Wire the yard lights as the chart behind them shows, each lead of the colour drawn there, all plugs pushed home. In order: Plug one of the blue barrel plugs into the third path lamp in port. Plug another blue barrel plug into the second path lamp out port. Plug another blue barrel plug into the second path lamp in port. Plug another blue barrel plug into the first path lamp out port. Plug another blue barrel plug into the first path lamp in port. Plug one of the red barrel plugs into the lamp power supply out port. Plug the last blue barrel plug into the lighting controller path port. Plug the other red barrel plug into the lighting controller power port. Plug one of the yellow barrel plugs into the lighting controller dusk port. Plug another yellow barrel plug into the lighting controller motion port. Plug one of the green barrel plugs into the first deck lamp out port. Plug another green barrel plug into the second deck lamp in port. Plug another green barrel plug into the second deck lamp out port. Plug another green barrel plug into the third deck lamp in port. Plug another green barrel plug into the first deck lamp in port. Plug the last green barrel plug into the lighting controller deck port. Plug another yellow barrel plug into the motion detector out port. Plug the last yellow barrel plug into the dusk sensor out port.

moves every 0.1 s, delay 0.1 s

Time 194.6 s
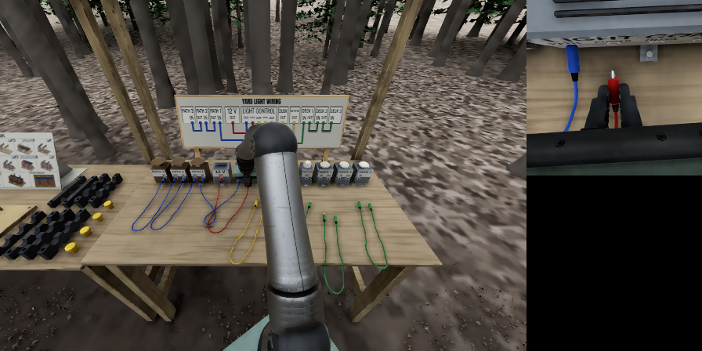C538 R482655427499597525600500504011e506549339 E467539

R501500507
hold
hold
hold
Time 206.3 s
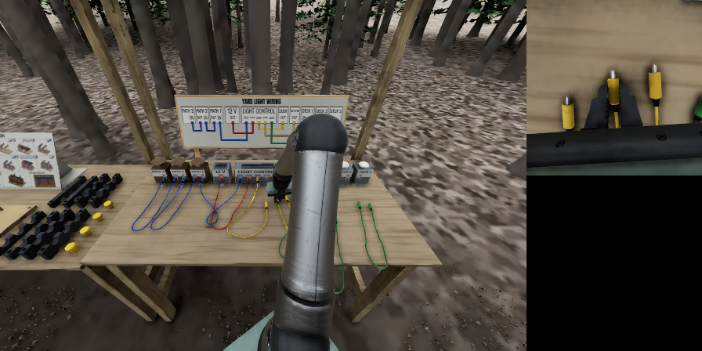C538 R518663408496597525599500515011e527542331 E467539

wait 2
R500491501500501500500
R497482504500502500500
R488479518500504500500
R479482534500506500500e488508512
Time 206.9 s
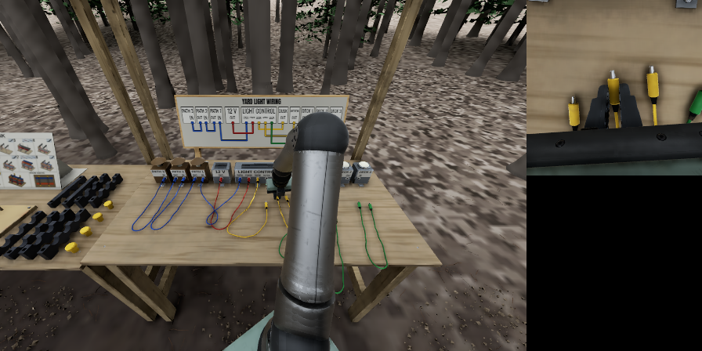C538 R516658410497597526599500513011e527540329 E467539

R475490541500506500500
R478497539500506500500
R484501529500506500500
R490501519501505500500
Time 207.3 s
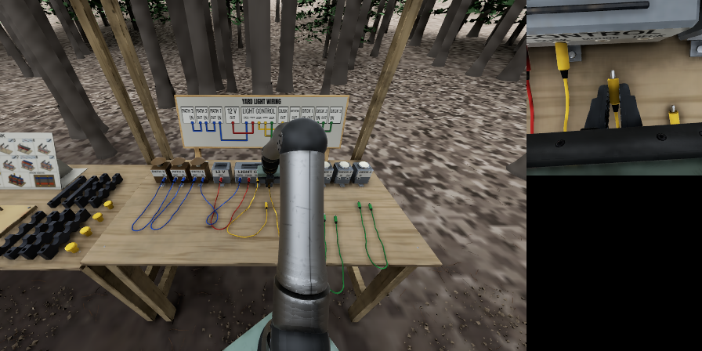C538 R507655426499597525600500503011e521546337 E467539

R496500509
hold
R500500500
hold
hold
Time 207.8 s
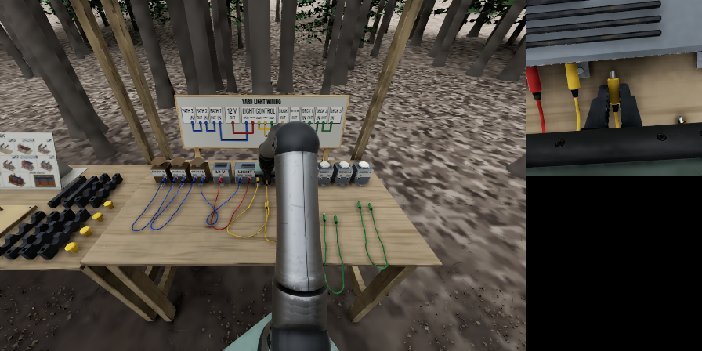C538 R505655430500597526600500500011e518549340 E467539

R500500502
R500500506
R500500508
R500500509
R500500509501500500500
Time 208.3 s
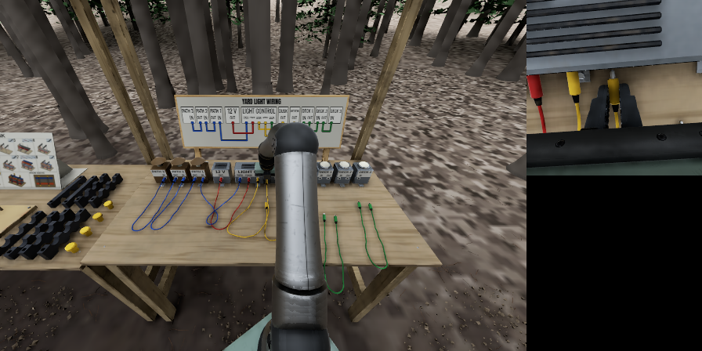C538 R505655432500597526600500500011e518550341 E467539

R500499510502500500500
R500498511503500500500
R500497513504500500500
R500497512
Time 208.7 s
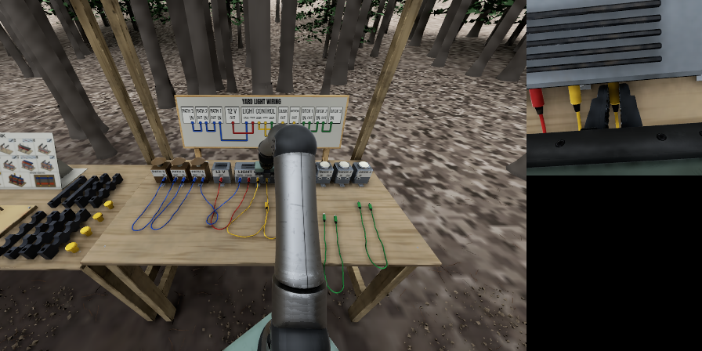C538 R505655435500596526600500500011e518552343 E467539

R500497509
R500498506502500500500
R500499502501500500500
R500500500
